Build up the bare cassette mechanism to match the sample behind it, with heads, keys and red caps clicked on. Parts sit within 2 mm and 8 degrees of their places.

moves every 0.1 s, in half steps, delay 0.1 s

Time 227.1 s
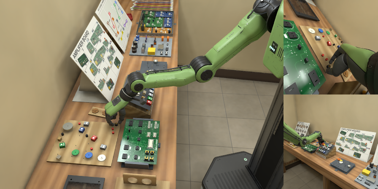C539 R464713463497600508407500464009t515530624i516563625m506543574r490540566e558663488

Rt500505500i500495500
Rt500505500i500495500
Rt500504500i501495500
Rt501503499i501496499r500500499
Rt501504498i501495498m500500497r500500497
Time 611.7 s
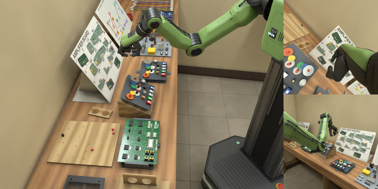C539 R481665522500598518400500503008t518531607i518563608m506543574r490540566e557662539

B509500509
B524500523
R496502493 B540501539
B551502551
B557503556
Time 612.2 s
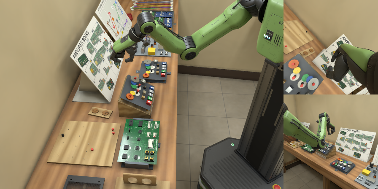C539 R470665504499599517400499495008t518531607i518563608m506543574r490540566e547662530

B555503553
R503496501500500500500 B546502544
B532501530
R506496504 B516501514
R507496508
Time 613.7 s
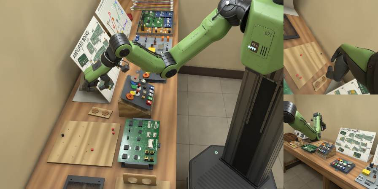C539 R448665457495598517404500471008t518531607i518563608m506543574r490540566e520660492

R473524412500470500500
R475552411500472500500
R477580423498476501500
R482598438498482501500
R488606455498486501500
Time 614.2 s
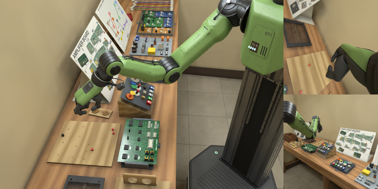C539 R442679437492598515413501450008t518531607i518563608m506543574r490540566e522659480

R492604467498488501500
R494594477499492503500
R496580484498494501500
R499558490500496500500
R500540494
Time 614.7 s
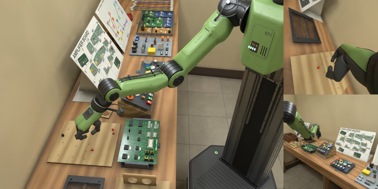C539 R440700431491598515417501444008t518531607i518563608m506543574r490540566e525661478

R499520496
hold
hold
hold
R500512500
R500526500
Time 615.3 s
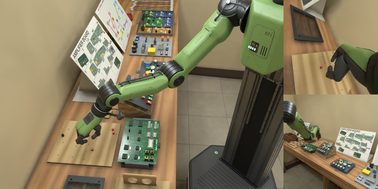C539 R440704430491599514417500444008t518531607i518563608m506543574r490540566e525661478

R500540500500498500500
R500544500
R501538502
R500526500
R500514500
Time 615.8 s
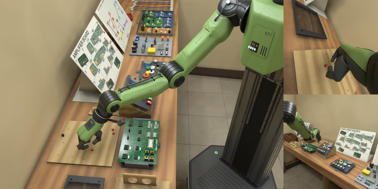C539 R440713431491598514418500443008t518531607i518563608m506543574r490540566e525661477

hold
hold
hold
R501508497500498500500
R502516493
R502516493500498500500
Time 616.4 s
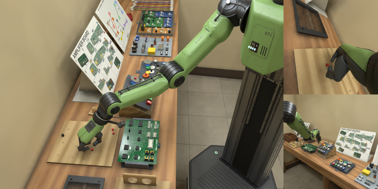C539 R440716430490598514418500442008t518531607i518563608m506543574r490540566e525660477

R502512495
R501508497
R502506499
R500502500
hold
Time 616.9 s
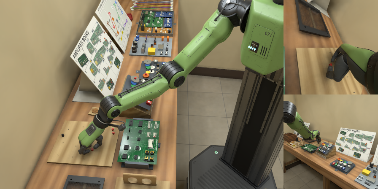C539 R440718430490599514419500442008t518531607i518563608m506543574r490540566e525660476

Rt500504499i500496500
R500500500t500505499i501495500
Rt500505500
Ri501495500
Ri500495500
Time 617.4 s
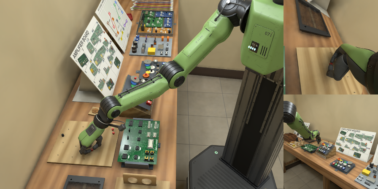C539 R440718430490599514419500442001t518535606i519559608m506543574r490540566e525660476

Rt500497500i500499500
Rt500500498i500499498m500500499r500500499
Ri500499498m500500497r500500497
Rt500503498i500496498
Rm500500497r500500497
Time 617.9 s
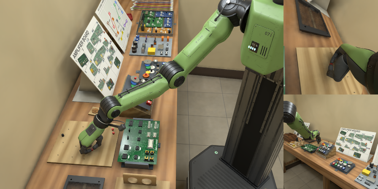C539 R440718430490599514419500442000t517535605i519556607m507544572r490540564e525660476

Rm500500497r500500497
Rt500503499m500500497
Rt500502500i500498500m500500497r500501497
hold
R500496500r500501499
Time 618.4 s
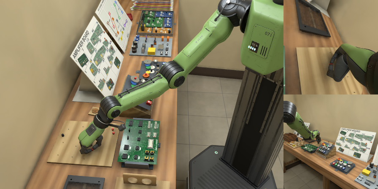C539 R440718430490599514419500442000t517535606i519556608m507544568r490541560e525660476

R500494500r500500501
R500488500
R502482499
R505468502
R510454505500502500500
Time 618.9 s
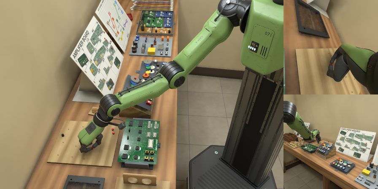C539 R441714430490598514419500442000t517535606i519556608m507544567r490541560e526661477

R516434509
R526420514500504500500
R537408521500504500500i501497498m500500501
R550408527500504500500
R563416533500504500500t501503499
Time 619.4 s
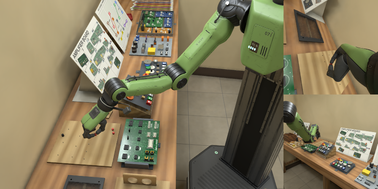C539 R447696433490598514417500444000t517535606i519555608m507544568r490541560e529666481

R574428539499506498500m500500499
R585446546501506497500i500496498r500501499
R592464550t500504499m500501498r500501498
R594486549502502499500m500501498
R587498547r500501498
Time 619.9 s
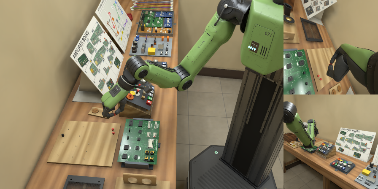C539 R468681444490598515415499447000t518535606i519555608m507544566r490542559e536674489

R574506539501502497500
R558506530
R533506516
Rt501503499m500500499
Rt501502499i501497498m500500501r500499501
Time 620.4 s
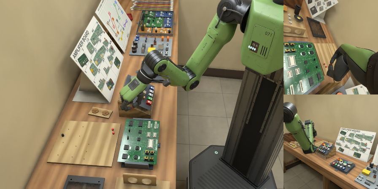C539 R482682452491598515414500448000t517535607i519555608m507545565r490543557e546681498

Rr500499502
R500500500t500502499m500499502
Rm500499502
B496500497
B486500487
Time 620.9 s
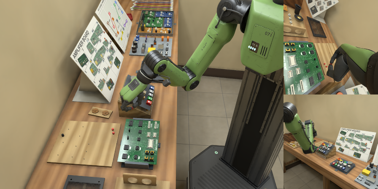C539 R482682453491598515414500449000t518535606i519555608m507544567r490542559e546681498

B471501475
B456501468
R508494508 B445501463
B440501456
B439501452
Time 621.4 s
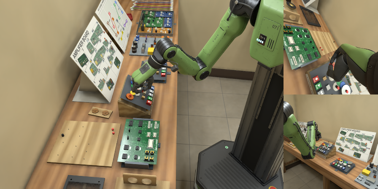C539 R496682483493598516408500461000t518535606i519555608m507544568r490542559e562681516

B444501454
B452500460
B465499470
R497502495500500500500 B480499484
hold
